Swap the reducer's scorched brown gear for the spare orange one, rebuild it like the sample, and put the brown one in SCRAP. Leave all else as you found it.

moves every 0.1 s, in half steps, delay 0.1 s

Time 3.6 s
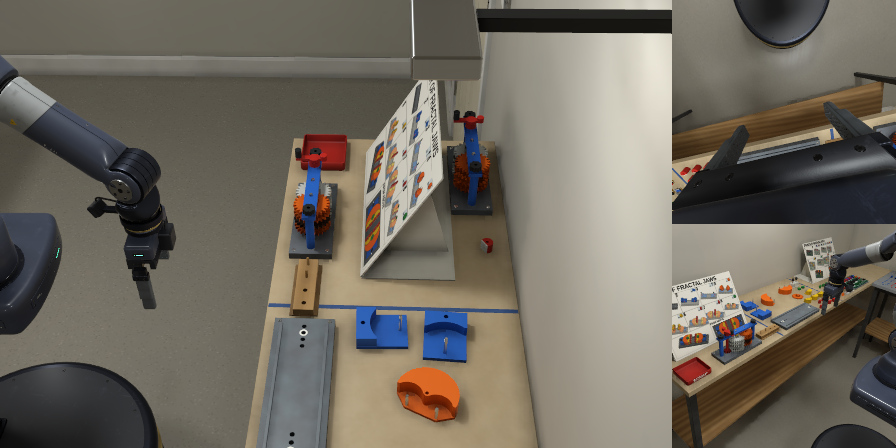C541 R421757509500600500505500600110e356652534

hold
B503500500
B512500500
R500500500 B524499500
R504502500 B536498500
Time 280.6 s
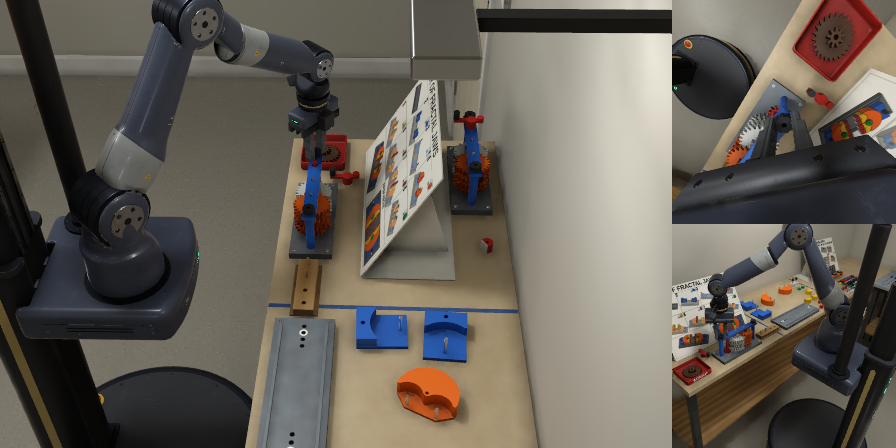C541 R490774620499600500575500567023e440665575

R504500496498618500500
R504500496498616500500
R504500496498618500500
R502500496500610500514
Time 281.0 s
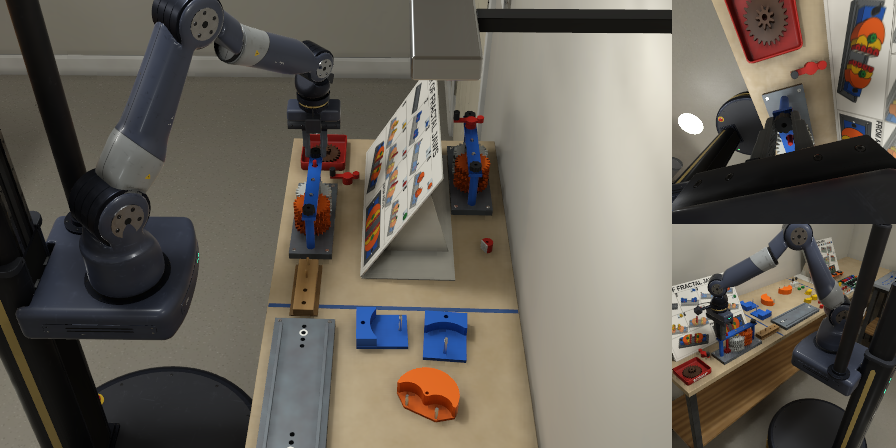C541 R490774620500600500596500474023e440665575

R502500496500570500509
hold
R500498498498504500500
R498498498498492500500
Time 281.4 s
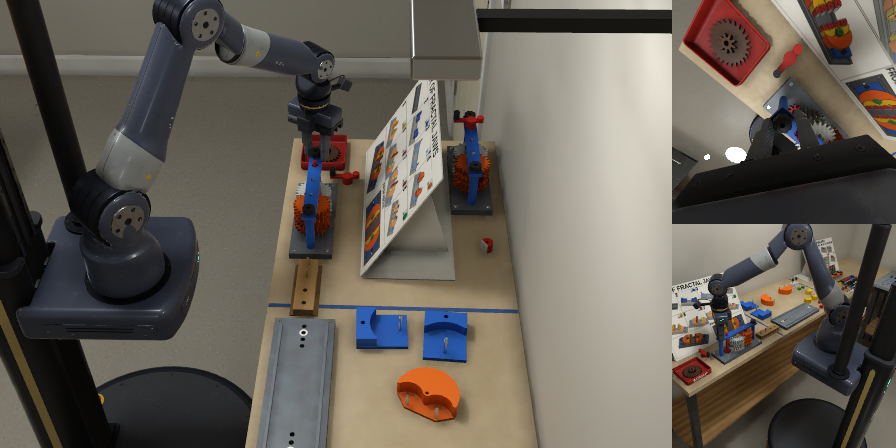C541 R491774620500600500584500445032e440665575

R498498498500454500500
R500498498502412500500
R500498498502392498500
R498498498500390498500
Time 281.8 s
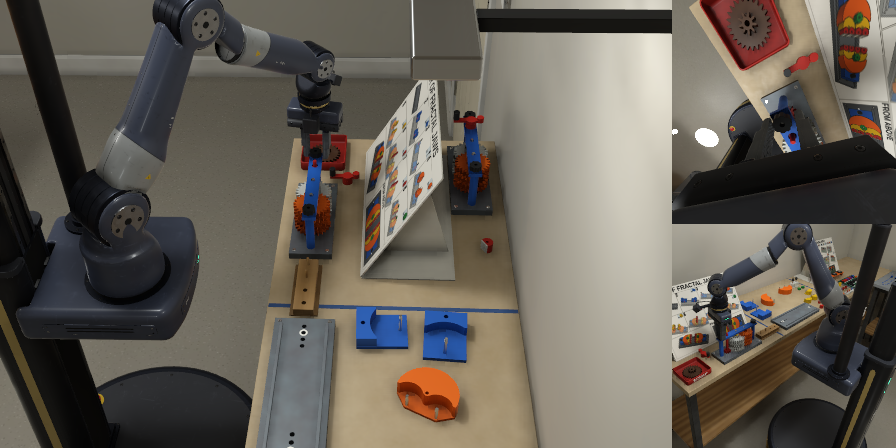C541 R491774620500600500599500486032e440665575

R498498498500388500500
R500500500500390500500
R500500498500390500500
R498498498500390500500
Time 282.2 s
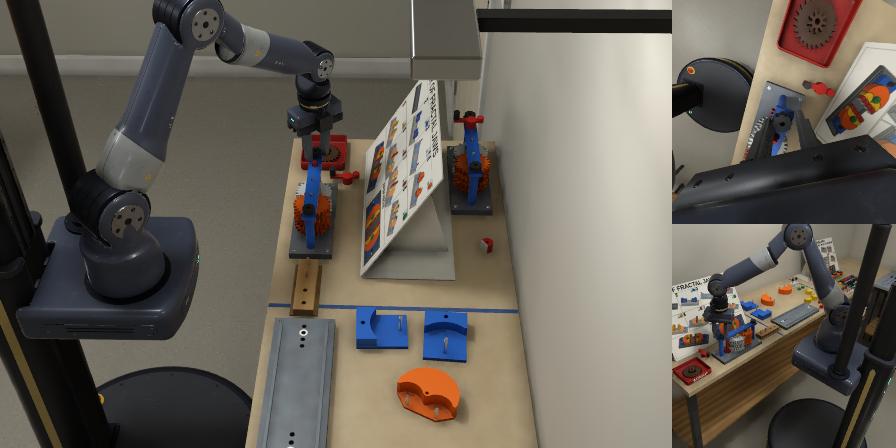C541 R491774620500600500570500571032e440665575

R498498498500390500500
R500498498502388500500
R500500498502388500500
R500498498500388500500
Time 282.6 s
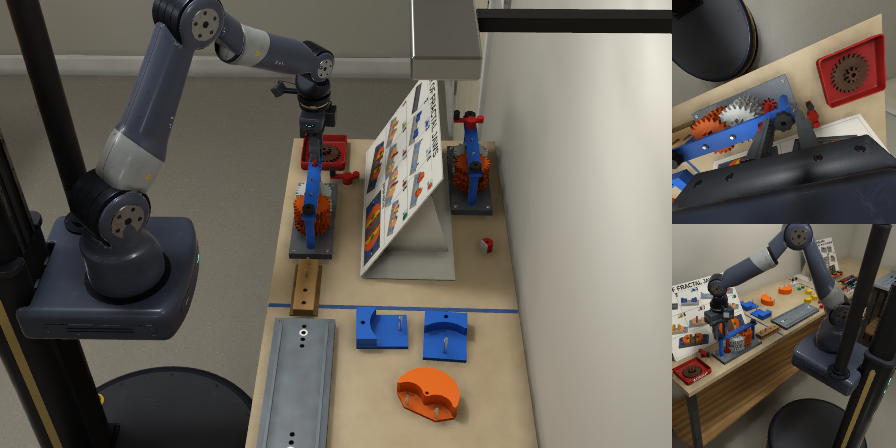C541 R491774620500600500505500600032e440665575

R498498498500390498500
R498498498500390498500
R498498498500390500500
R500498500500388500500
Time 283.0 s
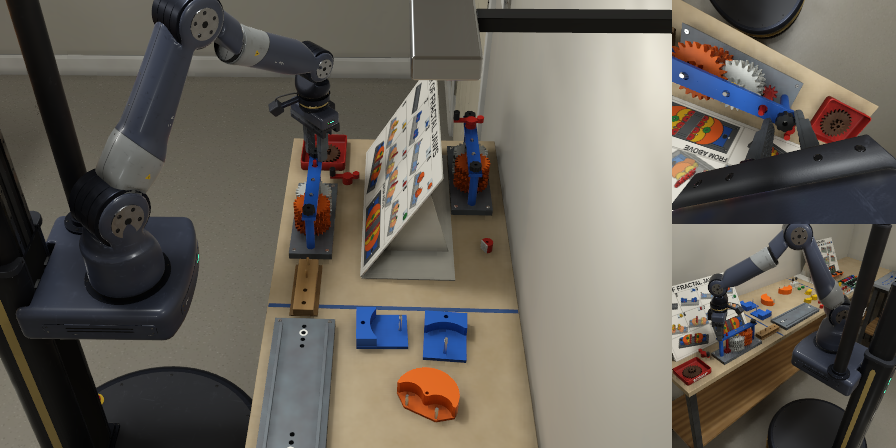C541 R491774620500600500430500571032e440665575

R500500498500390500500
R498500498500388500500
R498498498500388500500
R500498498500396498500
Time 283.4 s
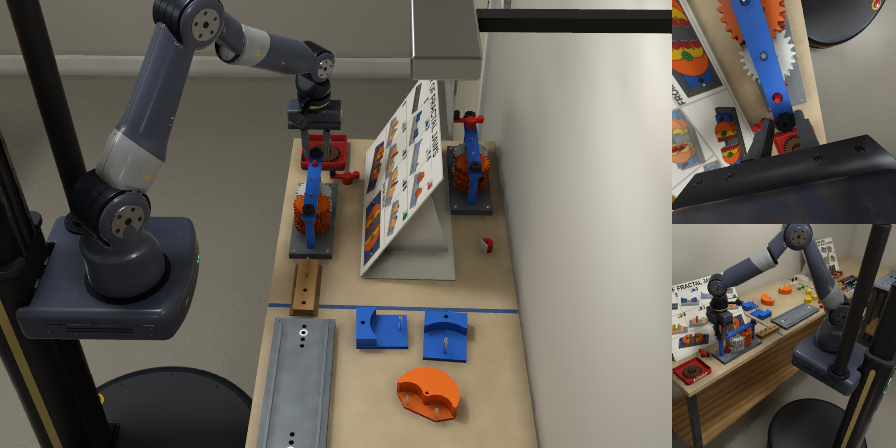C541 R491774620500600500401500486032e440665575

R500498498502436498500
R498498498500476500500
hold
R500500498500500500500
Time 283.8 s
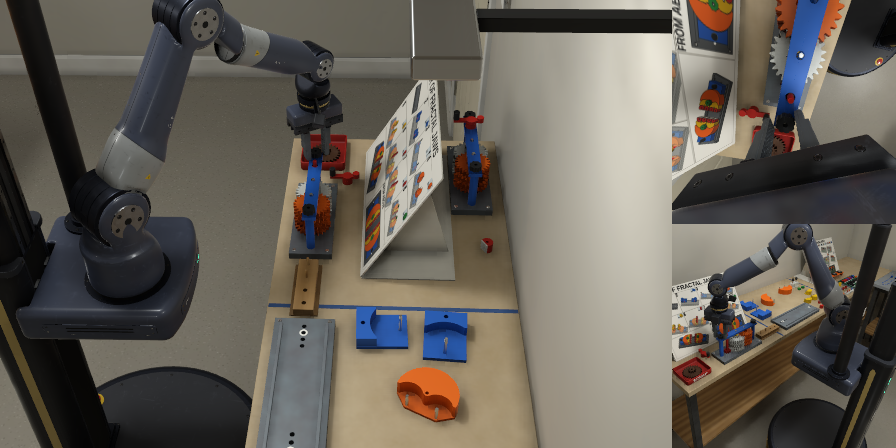C541 R491774620500600500409500458032e440665575

R500500498
hold
R498498498500500500483
hold
hold
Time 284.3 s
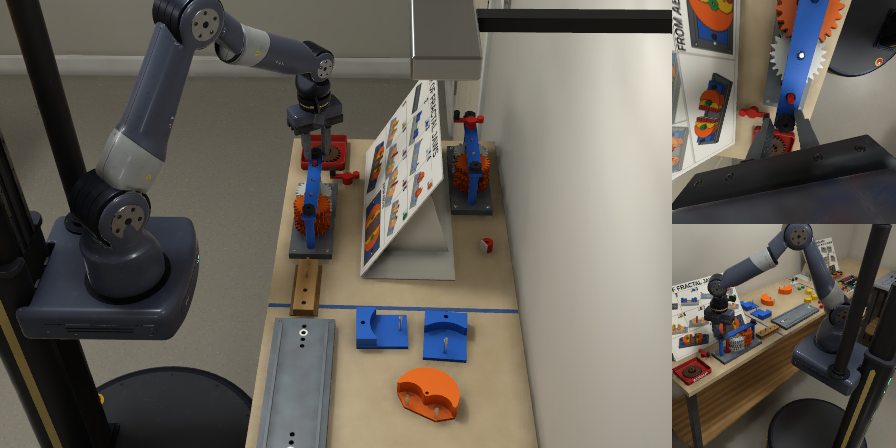C541 R491774620500600500409500458032e440665575

hold
R502498500502508500500
R502498500502548500500
R502498500500588500500
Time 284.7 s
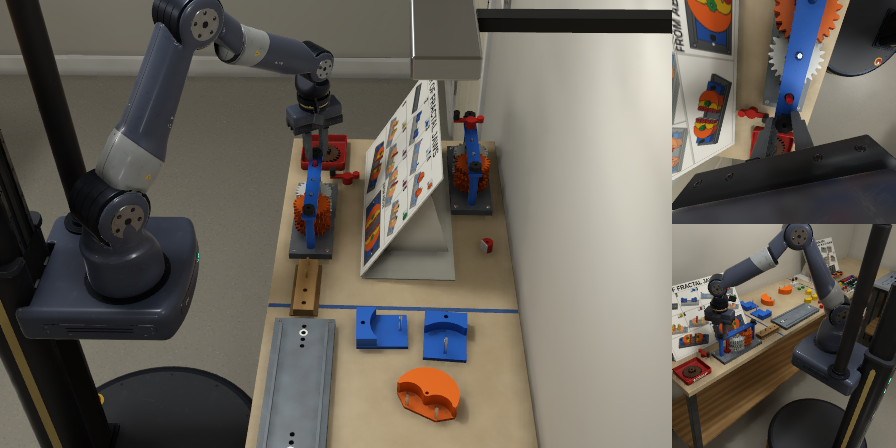C541 R490774620499600500407499464023e440665575

R502498500500606500490
R502498502500612500500
R502498502500612500500
R504498502500614500500
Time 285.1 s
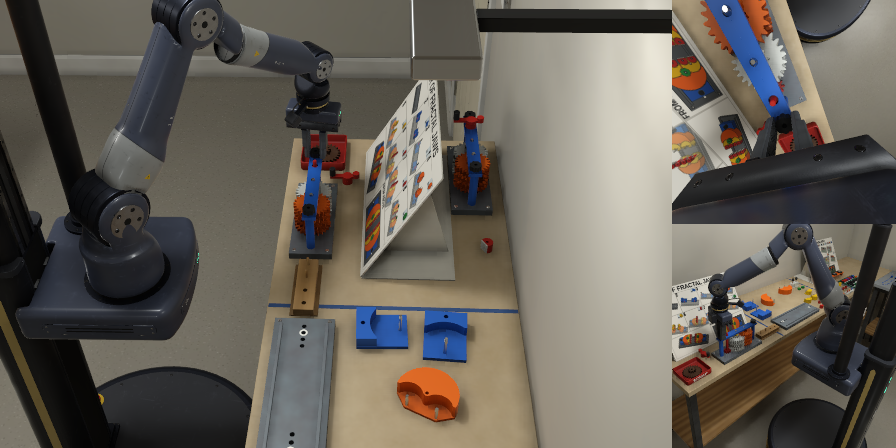C541 R490774619500600500405500531023e440665575

R504498500500614500500
R504498500500612500500
R506498500500612500500
R506498500500612500500
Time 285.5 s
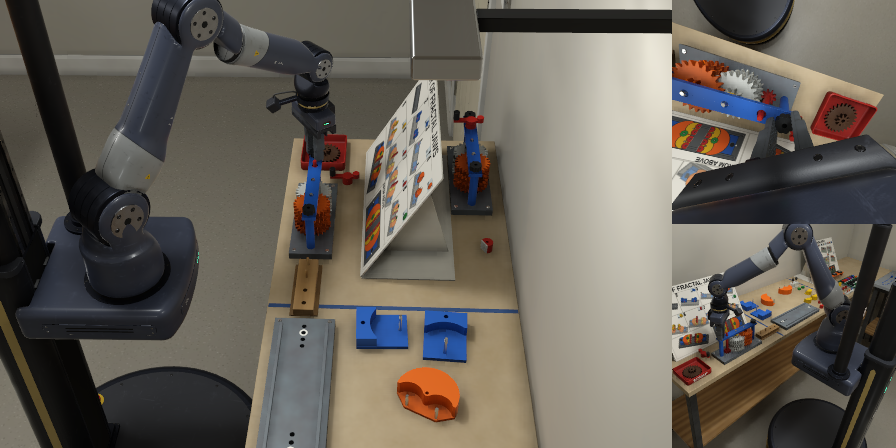C541 R490774620499600500459500591023e440665575

R506500500500612498500
R506500498500612498500
R506500498500614498500
R506500496500604498500
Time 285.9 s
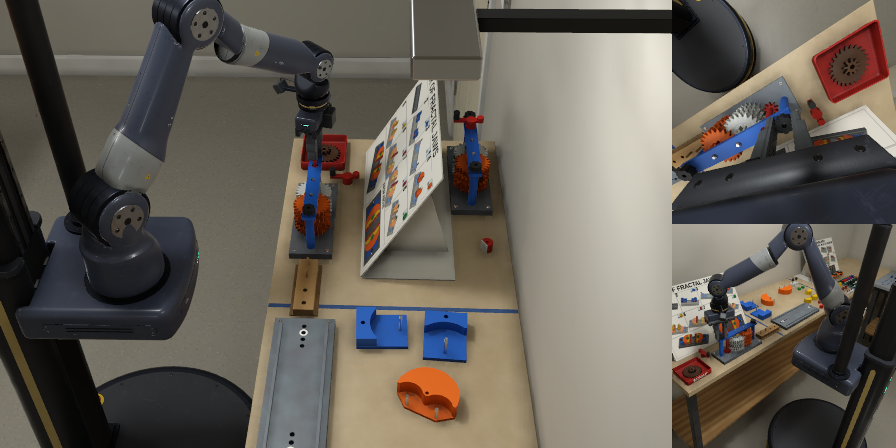C541 R490774620499600500549500587023e440665575

R506500496500568498500
hold
hold
hold
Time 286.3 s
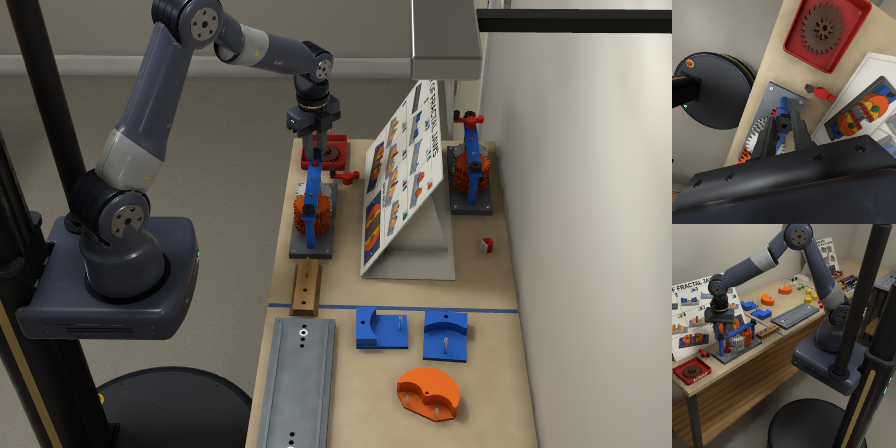C541 R490775620499600501579500562023e440665575

R506500496498516498500
R506500496498532500500
R506498496498538500500
R504498496498538498500
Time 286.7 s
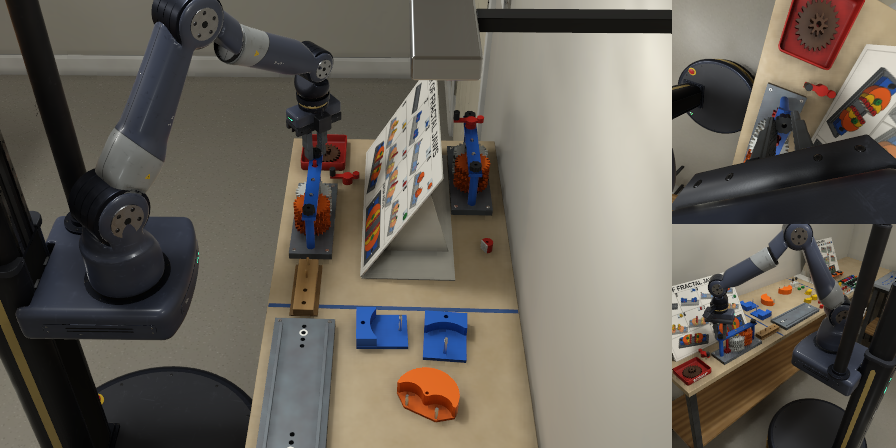C541 R490775620499600501585500552023e440665575

R504498496498538498500
R504498494500538498500
R504498494500538500500
R504498494498536500500
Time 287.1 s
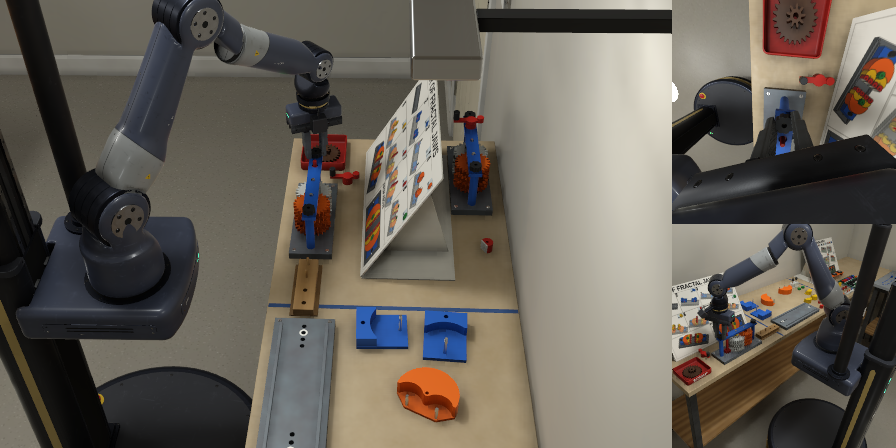C541 R490775620500600501597500524022e440665575

R504498494498530500500
R504498494498520500500
R504498494498514500500
R504498494498514500500
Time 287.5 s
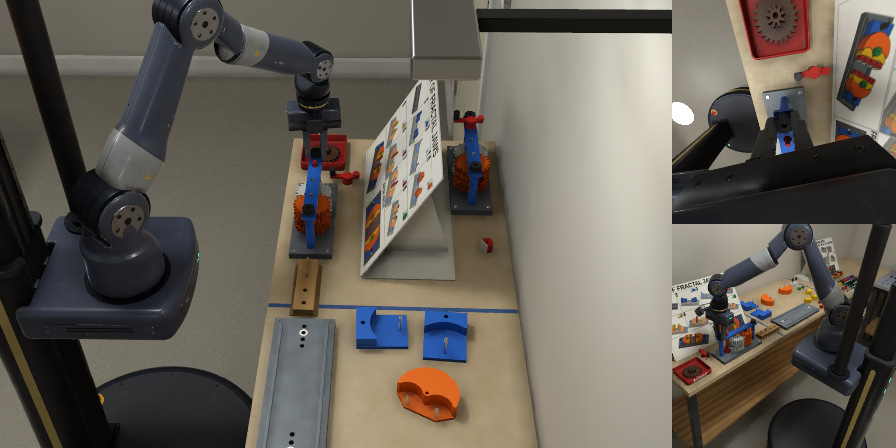C541 R490775620500600501600500507022e440665575

R504498494498514500500
R500498498500498500500
hold
hold
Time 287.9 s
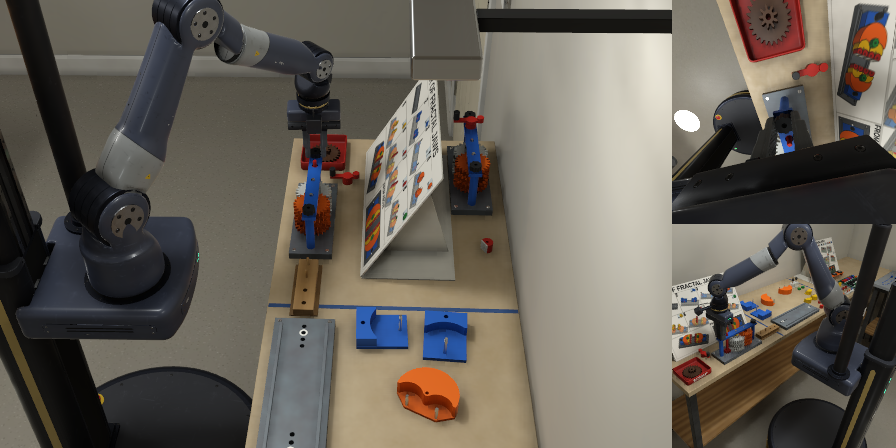C541 R490775620500600501600500501022e440665575

hold
hold
R500498498500500500514
R500498498500500500508
hold
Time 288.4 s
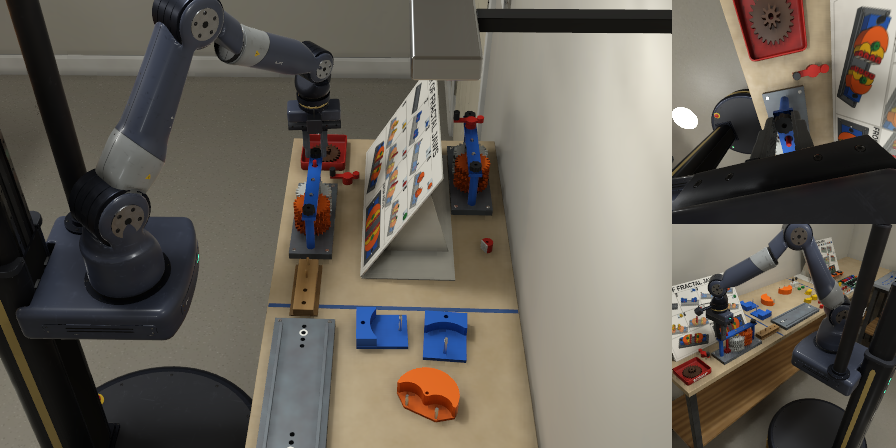C541 R490775620500600501600500503028e440665575

hold
R498496498
R498476498
R500452498500498500500
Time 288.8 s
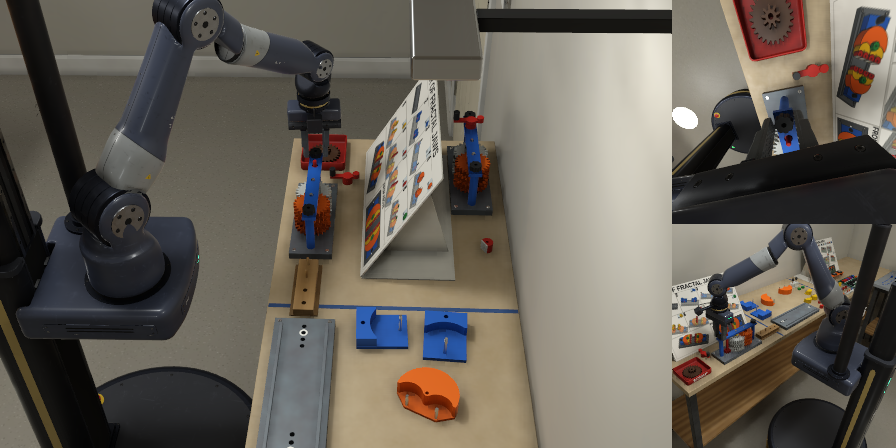C541 R490773620499600500600501503030e440664575

R508446503500482500500
R517454509500462500510
R525476514500438500500
R529496518500416498500
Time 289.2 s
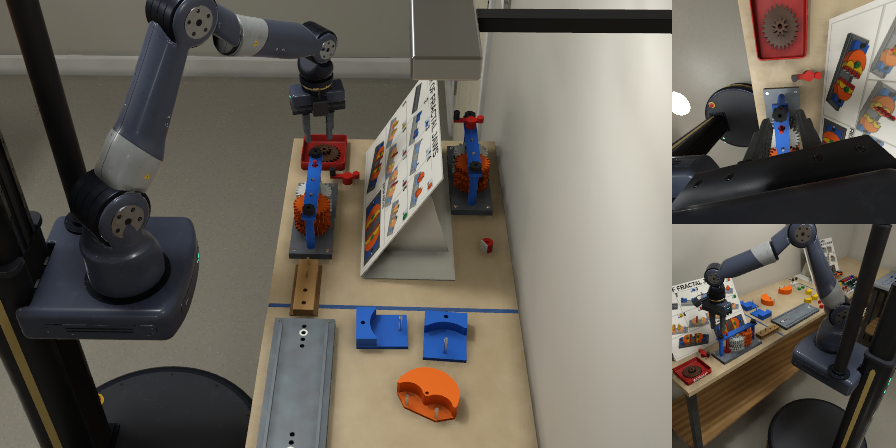C541 R493764622500600500597500522040e438663573

R533508520500406498500
R536510522500404500500
R533516520500404500500
R529522518502404500500
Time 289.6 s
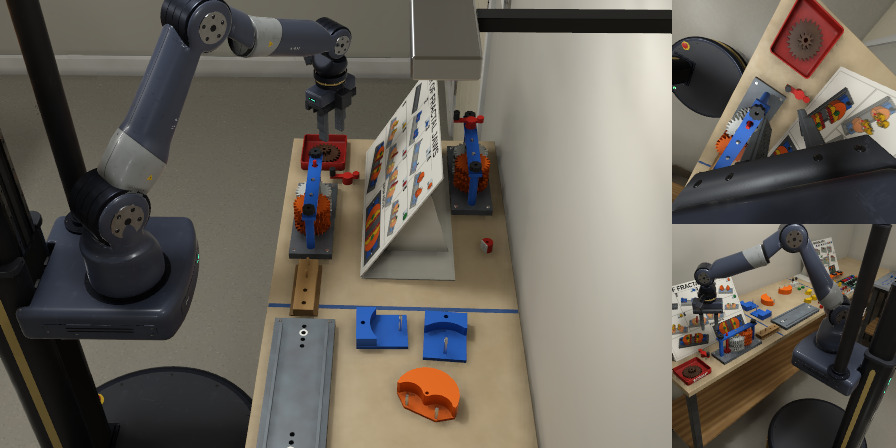C541 R501766626500600500560501580040e443667577

R525530512502416498500
R521538511500428498500
R517548509500458500500
R513558507500484500500
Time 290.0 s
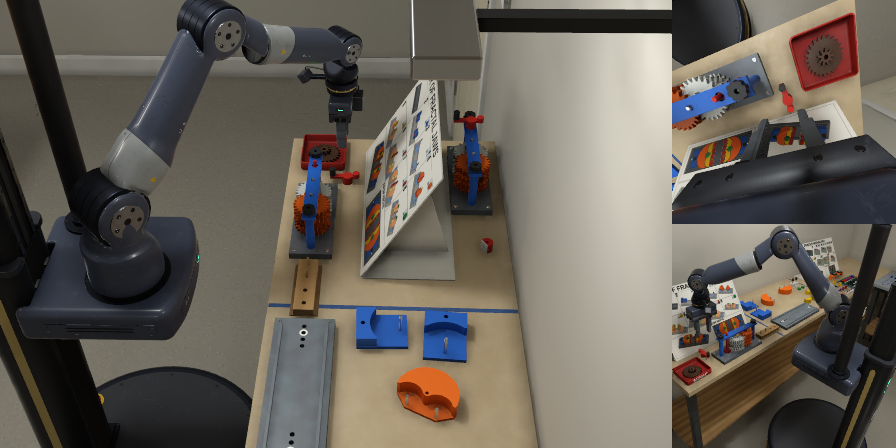C541 R506773630500600499507501600040e448673581

R506568504
R502574502
R500554498
R500524498
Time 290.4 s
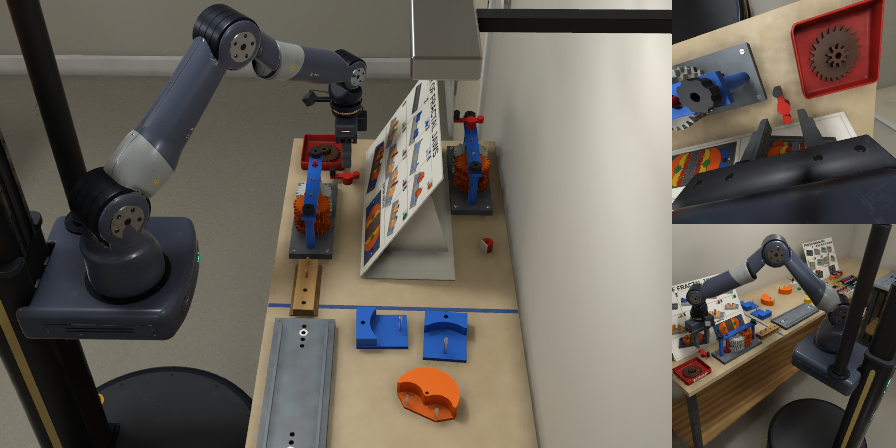C541 R508788631500600499504501600040e454681585

R498506498
R498500498
hold
hold
hold
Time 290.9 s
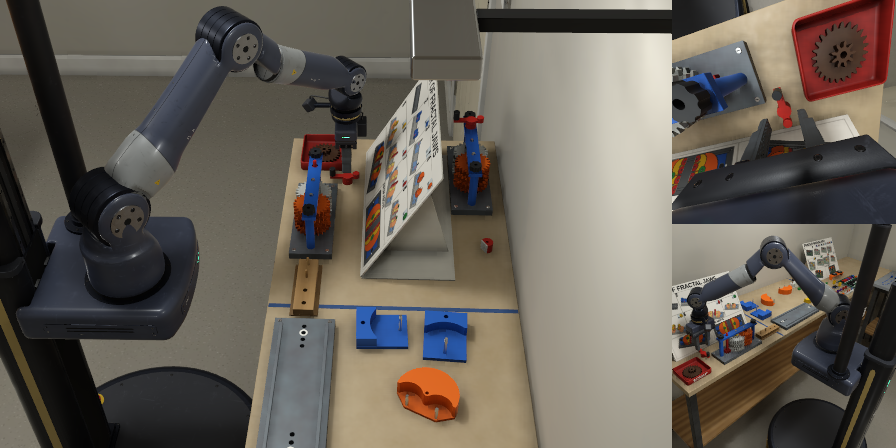C541 R508790631500600500504500600040e455683586

hold
R498496498
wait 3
R498514500502500500494
R498530500
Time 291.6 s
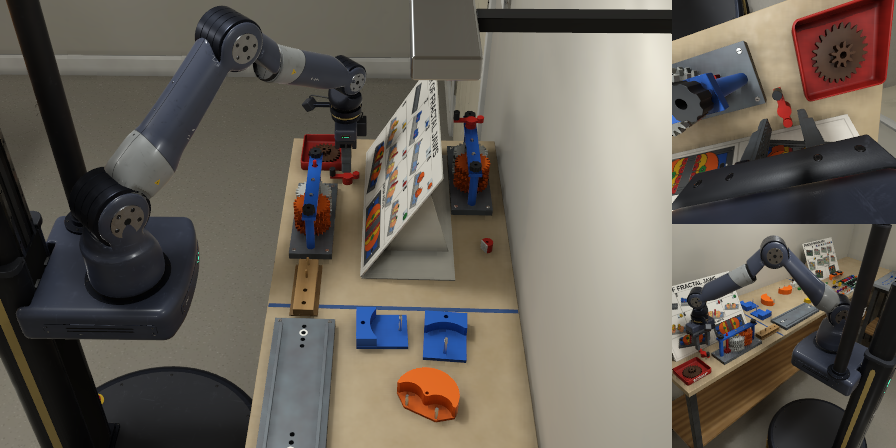C541 R507790631500600500504500600040e454683586

R500536498
R500530498
R500522498
R498514498
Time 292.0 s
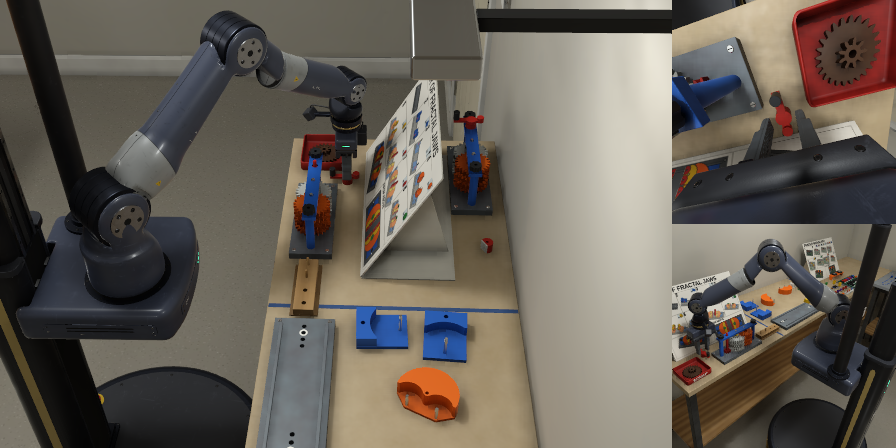C541 R508796631500600500504500600034e456686588

R498506498
hold
hold
R498498498500500500478
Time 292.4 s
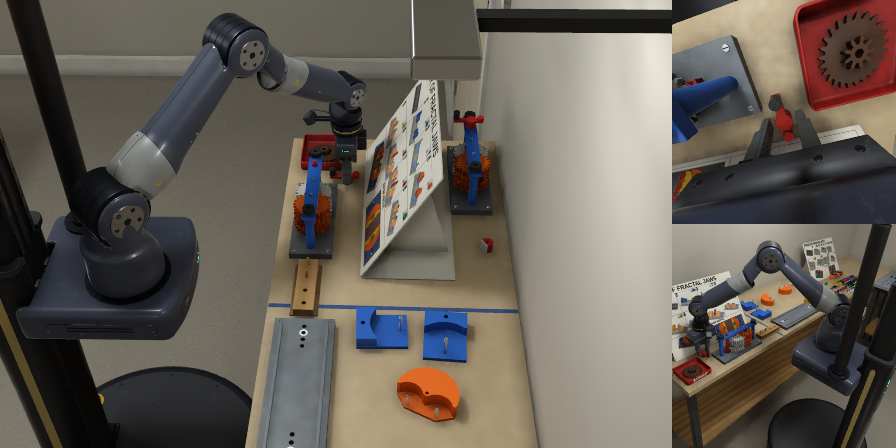C541 R507799631500600500504500600034e457687588

hold
hold
R500498498
hold
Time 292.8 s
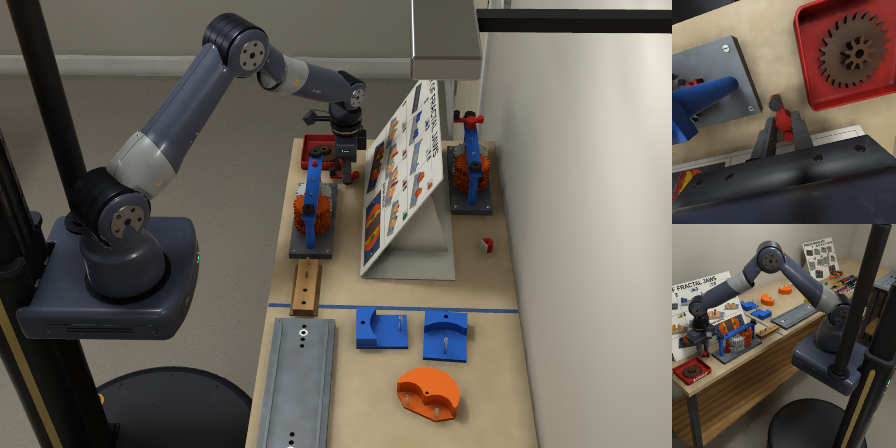C541 R507799631500600500504500600023e457687588

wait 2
R498474498
R498448498
R498426500
R498416500
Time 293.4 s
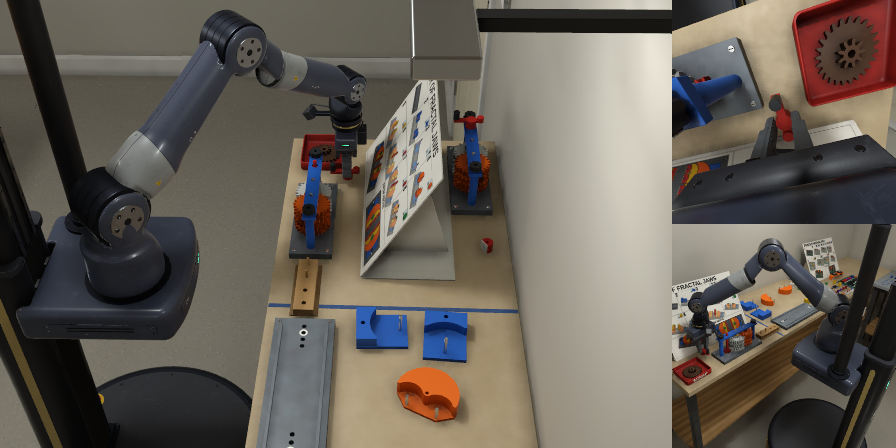C541 R507793631500600500504500600023e455684587

R500408498
R498410496
R496414494
R493420492
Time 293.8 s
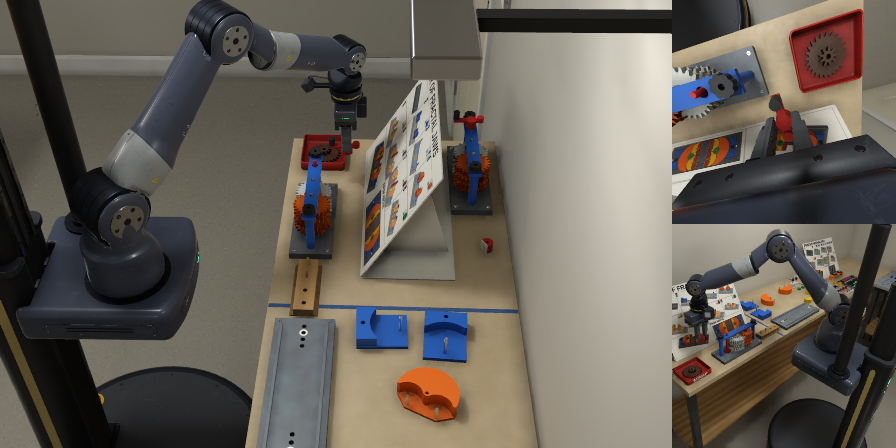C541 R507775631500600500504500600023e450676582

R489430487
R482440477
R467450460500502500500
R454462445
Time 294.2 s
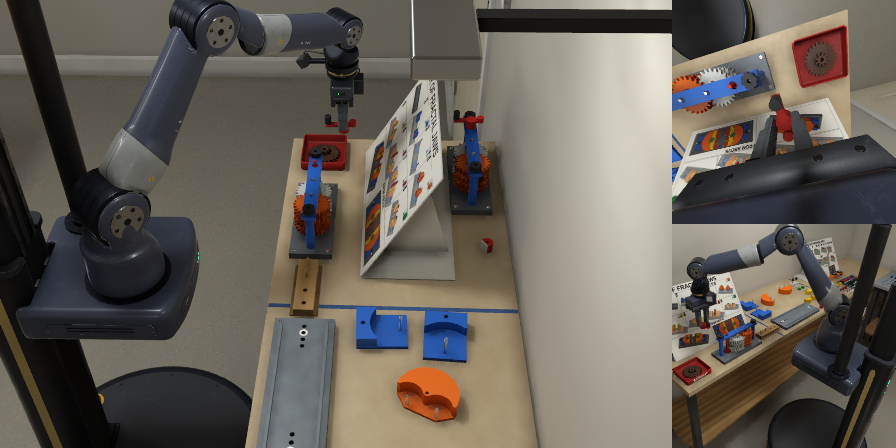C541 R505760628500600500504500600023e445669578

R443478432500504500500
R441496426
R452520441
R469536462498502500500
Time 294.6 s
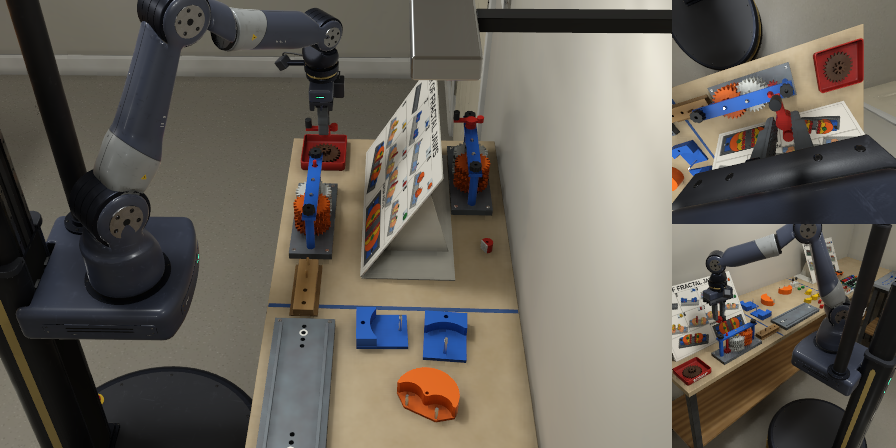C541 R494755614500600501506499600023e435658567

R487528481
R495508492
hold
hold
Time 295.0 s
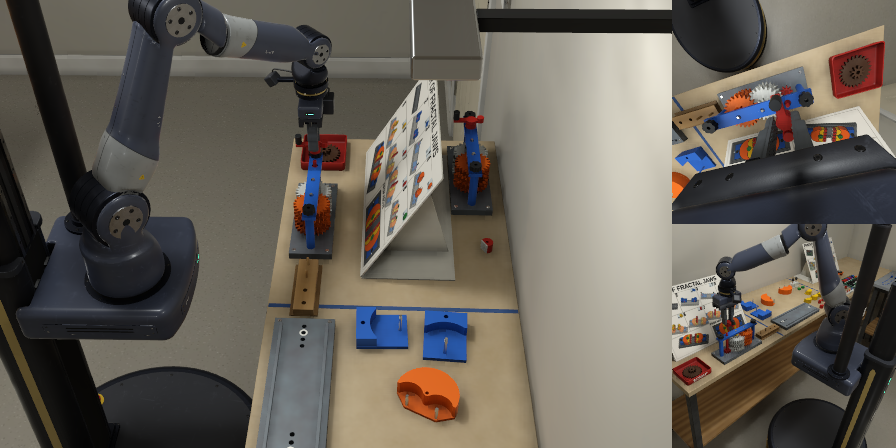C541 R490760610500600500507500600023e433657565

R498516506500500498500
R497532512500498496500
R497536510
R498528502502500498500
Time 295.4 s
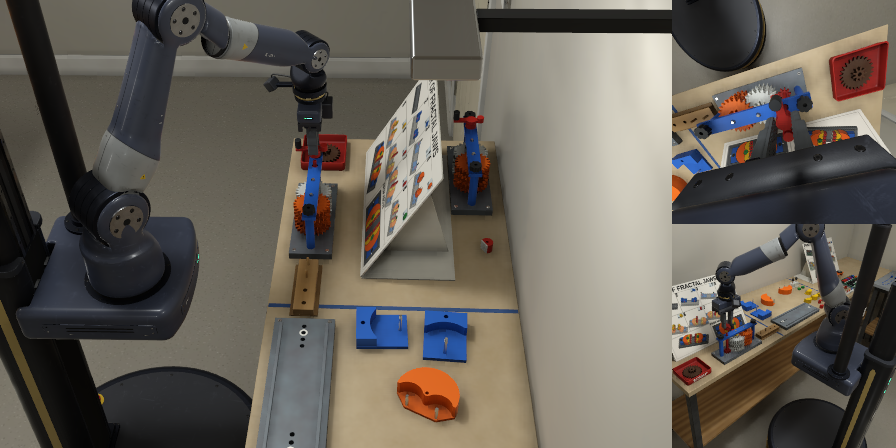C541 R490765612502600499506501600023e434658567

R498524498
R498520498
R500516498
R500512498
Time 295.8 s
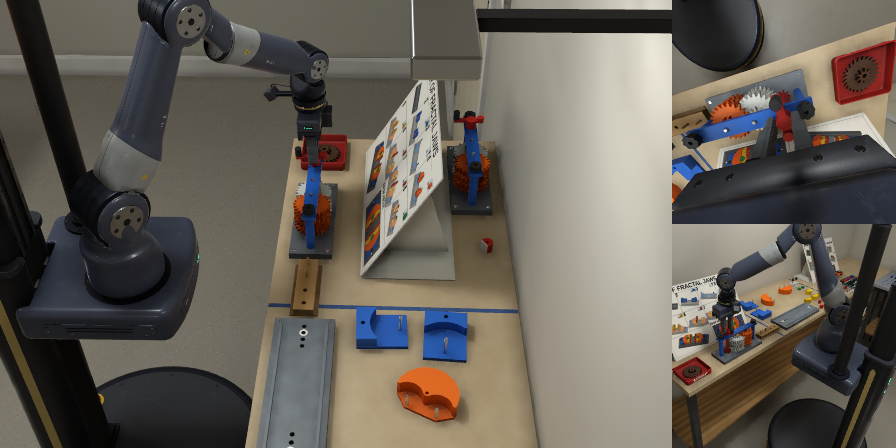C541 R489770612502600500507500600023e436660569

hold
hold
R500498498
hold
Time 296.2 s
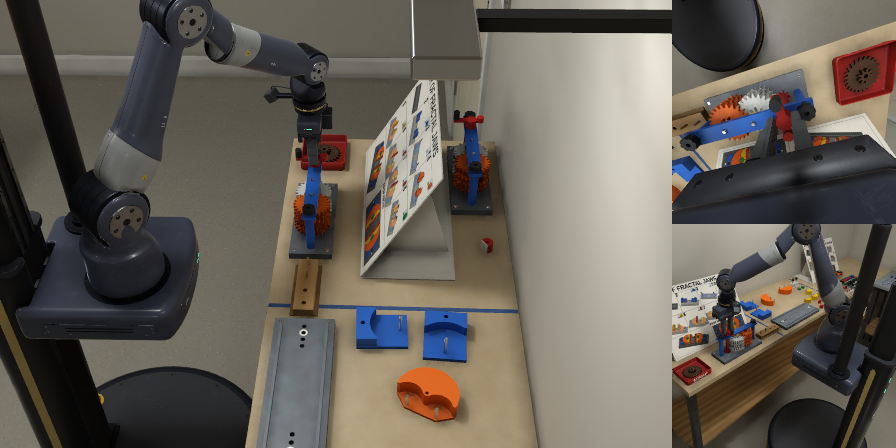C541 R489771612502600500507500600023e437660570

hold
hold
R500498498500500500515
R500498498500500500512
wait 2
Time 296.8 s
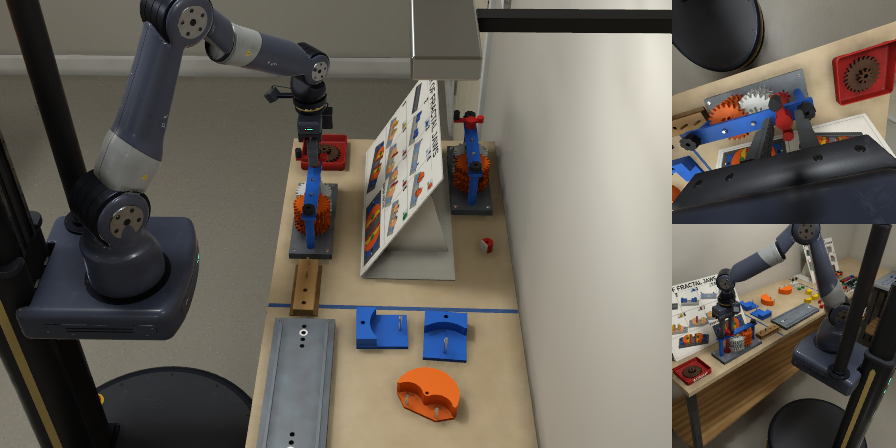C541 R490771612502600500507500600035e437660570

hold
R498482498
R498460498
R493442492
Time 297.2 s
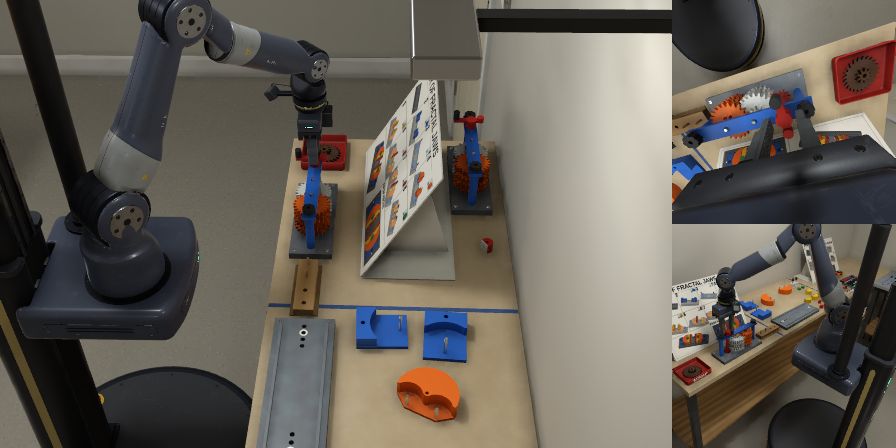C541 R490768612502600500507500600035e436660569

R485434487500500500535
R472430476
R460426467
R455422461
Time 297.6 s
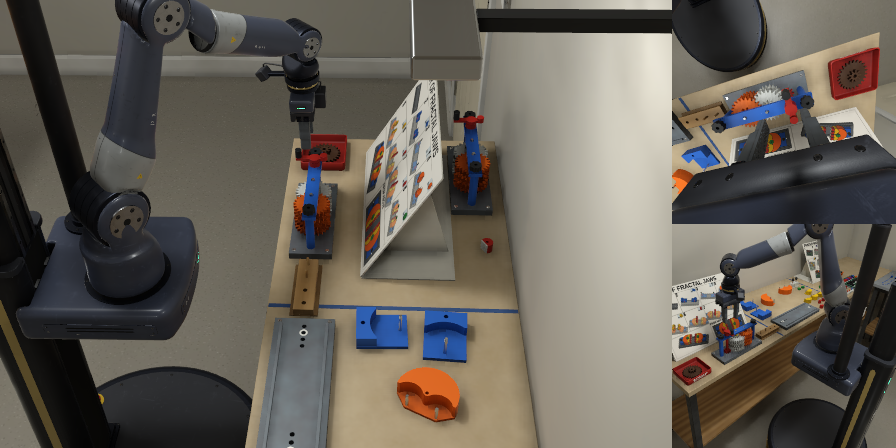C541 R484752607502600500507500600056e426653560

R455424463
R470448474
hold
hold
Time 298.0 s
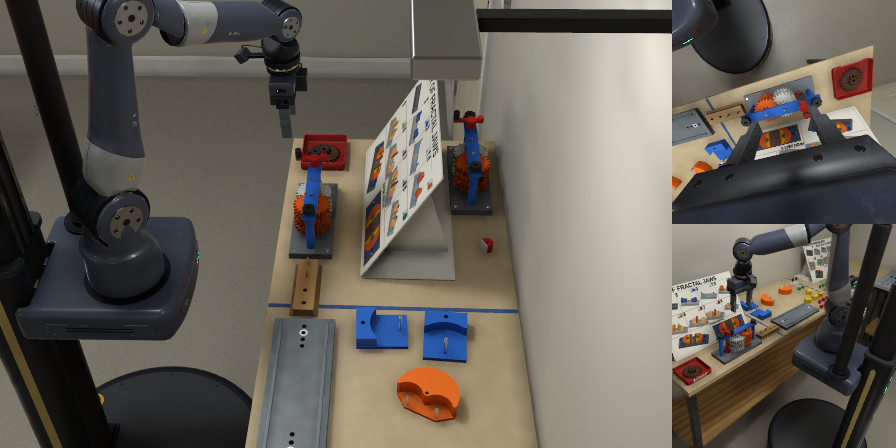C541 R478741602502600500507500600070e417649553

R500500498
hold
hold
hold
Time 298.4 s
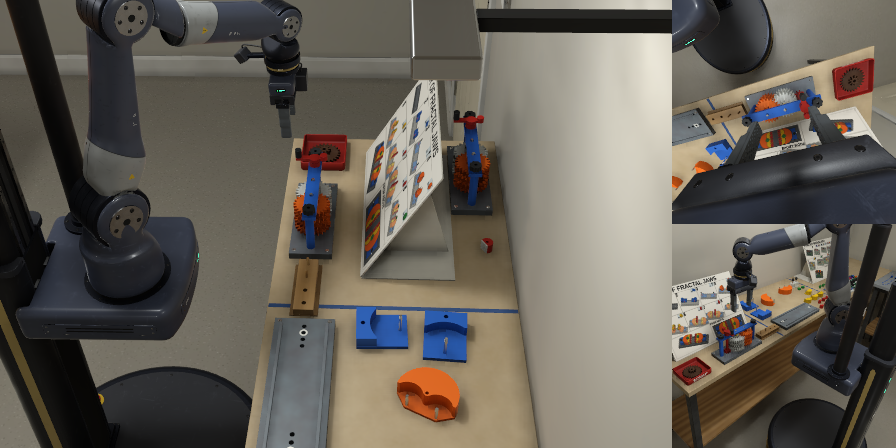C541 R478741602502600500507500600070e417649553

hold
hold
hold
hold
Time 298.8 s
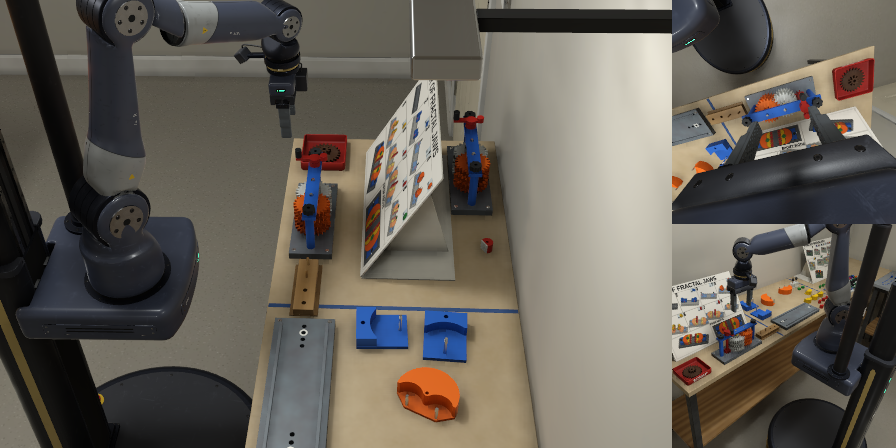C541 R478741602502600500507500600070e417649553

done
